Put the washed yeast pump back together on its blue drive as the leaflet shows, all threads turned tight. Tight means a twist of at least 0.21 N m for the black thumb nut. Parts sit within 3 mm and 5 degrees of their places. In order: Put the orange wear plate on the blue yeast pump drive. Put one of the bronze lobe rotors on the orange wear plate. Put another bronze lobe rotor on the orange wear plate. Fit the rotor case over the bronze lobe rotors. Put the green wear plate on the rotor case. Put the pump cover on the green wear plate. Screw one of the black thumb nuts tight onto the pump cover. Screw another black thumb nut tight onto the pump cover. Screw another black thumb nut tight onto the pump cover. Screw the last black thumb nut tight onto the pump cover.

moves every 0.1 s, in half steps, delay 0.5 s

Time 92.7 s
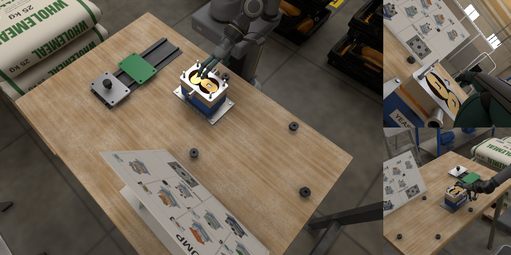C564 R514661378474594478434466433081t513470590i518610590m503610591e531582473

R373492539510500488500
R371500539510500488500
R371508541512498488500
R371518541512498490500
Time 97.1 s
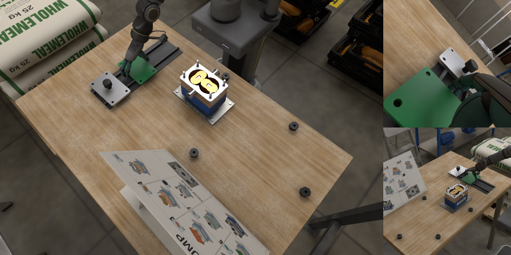C564 R443682401499600499430499429081t506486601i519590602m503591603e506589465

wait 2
R500492500t501513503
R500480500
R502462500
R506448498
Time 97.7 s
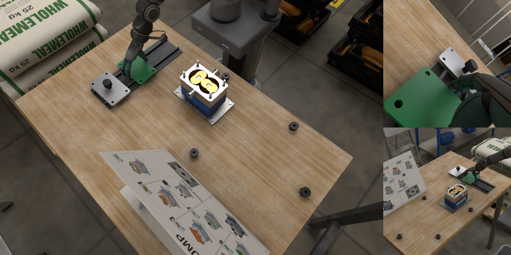C564 R443682401499600499430499429081t504490602i520587603m503588603e506589465

R520436489
R535428481
R555420470
R569418463
R578418459
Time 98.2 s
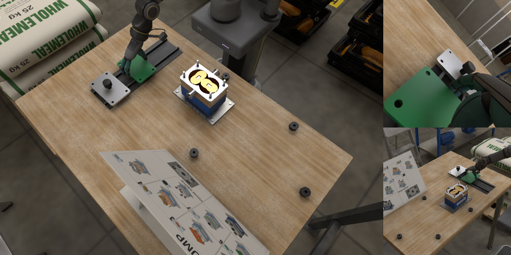C564 R443679401499600499430499429081t505491602i520587603m503588604e508588466

R582422457
R588434453
R592448448
R600466446500500500500
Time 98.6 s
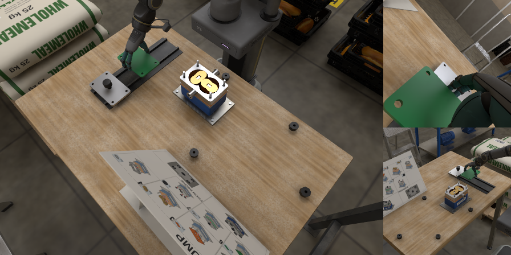C564 R449667398499600499430498429081t505491602i520587603m503588604e516585469

R604482444
R606492442
R604496444
R598498448
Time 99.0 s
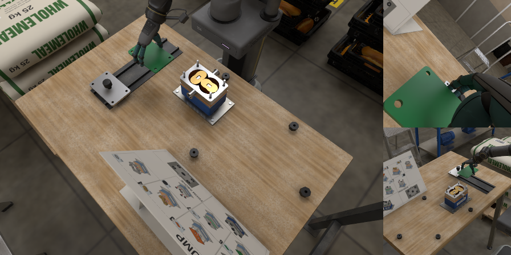C564 R464653390499600499430498429081t505491602i520587603m503588604e524583473

R588500453
R573500461
R557502468
R539504478
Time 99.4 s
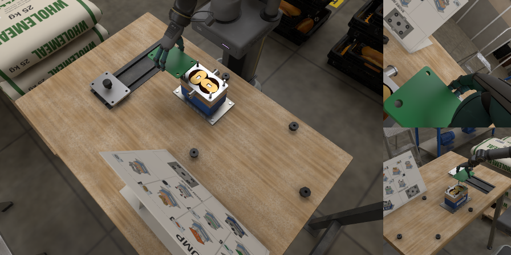C564 R483648380498600499430498429081t505491602i520587603m503588604e527583472

R524508487
R510506494498500500500
hold
hold
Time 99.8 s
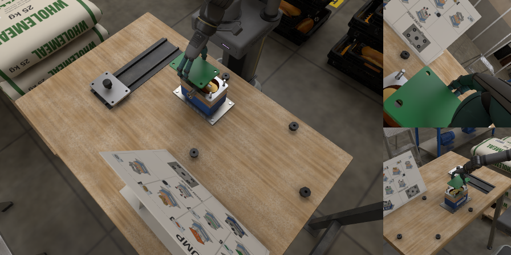C564 R500648371498600499430498429081t505491602i520587603m503588604e528583468

hold
hold
hold
R498498502
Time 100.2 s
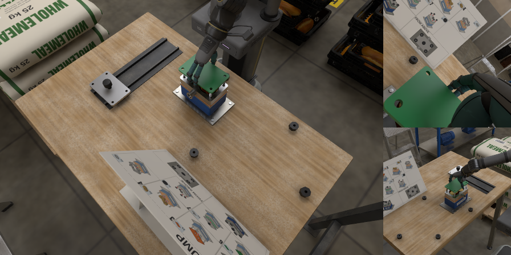C564 R506649368498600499430498429081t505491602i520587603m503588604e528584465

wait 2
R498502502502502500500
R498504506506504502500
R498508506506506504500
R500510504
R498512502
R498512502
R498512502
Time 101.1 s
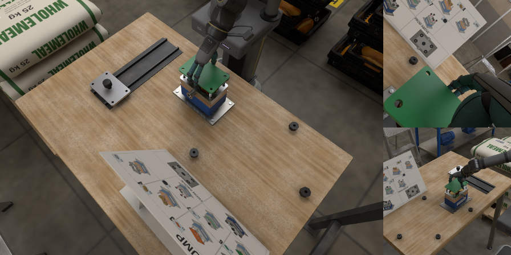C564 R506650368498600498430498429081t505491602i520587603m503588604e528584465

R498512500
R498514500
R498514500
R498514502
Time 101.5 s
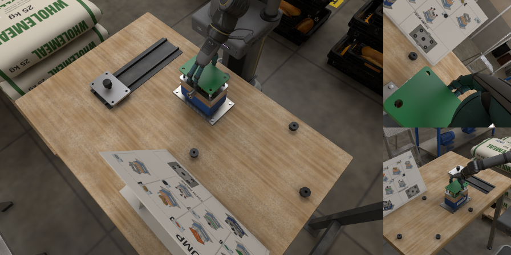C564 R506652369497600501428498431081t505491602i520587603m503588604e528584464

R498512502
R498512502
R498512500
R498512500
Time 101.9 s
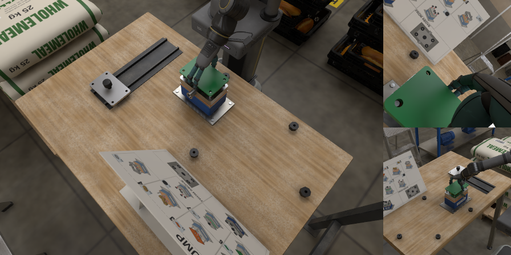C564 R506654369497600501428498431081t505491602i520587603m503588604e527585464

R498512502
R498512502
R498512502
R498510500
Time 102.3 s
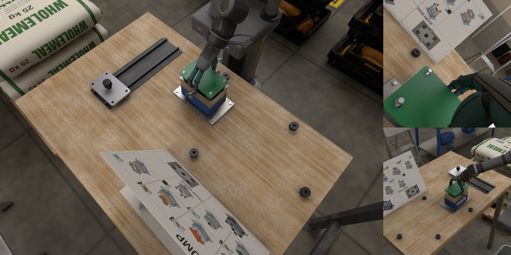C564 R506657369497600501428498431081t505491602i520587603m503588604e527585463

hold
R498498502
R498498502
hold
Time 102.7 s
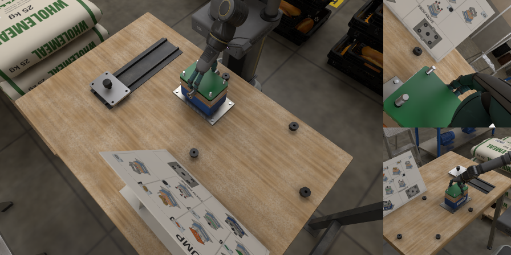C564 R506659369497600501428498431081t505491603i520587603m503588604e527585462

hold
hold
hold
Rt500508502i500496501m500496501
R498496500t500501500i500499500m500499500
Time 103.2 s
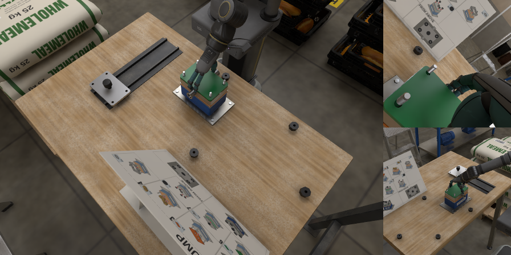C564 R506660369497600501428498431081t505491603i520587603m503588604e527585462

Rt500499500i500501500m500501500
R498494500t500499500i500502500m500501500
R498488502t500499500i500502500m500502500
R498480502t500498499i500503500m500503500
R498462502t502494498i499506499m500506498
R498448500t505492496i498509496m500508496
R498442500t506495498i498505498m500505498
R498450500t505498499i498501499
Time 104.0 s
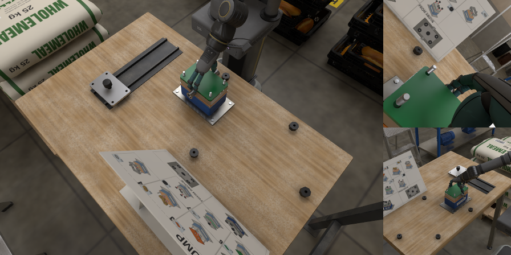C564 R506659369497600501428498431081t505489602i520589603m503589604e527585462

R498468500
Rt502500500
Rt501501499m501499500
Rt501501500
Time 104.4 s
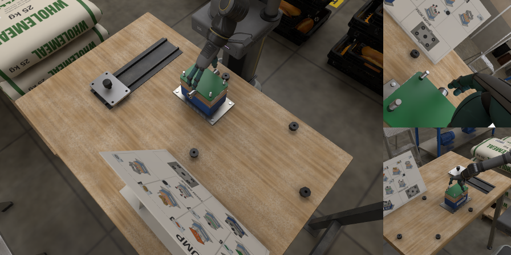C564 R506653369497600501428498431081t507484600i520595601m503594602e528585464

hold
R494500502
R474500503
R448500506
